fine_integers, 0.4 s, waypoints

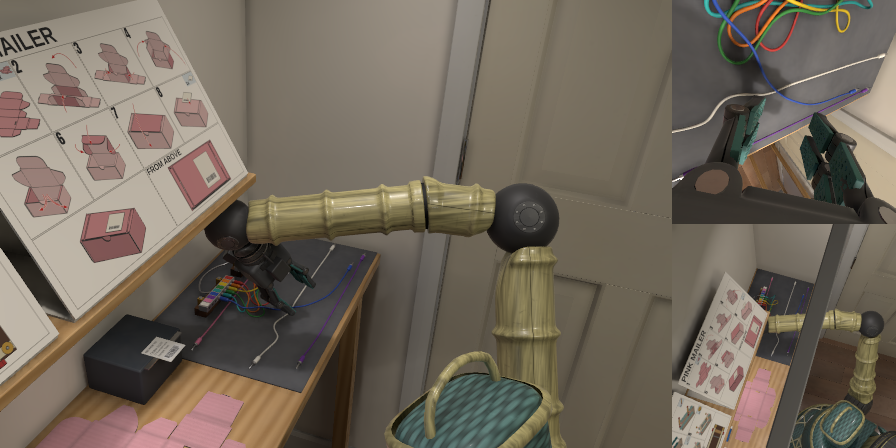R 618 -210 65, -7 -57 -82, 5 -82 57, 54. Base. Camera -118 454 763, 60 -64 -48, -70 -71 6
61799,-20955,6457,25304,409,-1063,5387,0,0,0

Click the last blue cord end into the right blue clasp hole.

60516,-29383,6436,27808,-6051,-2500,5389,-4,0,2
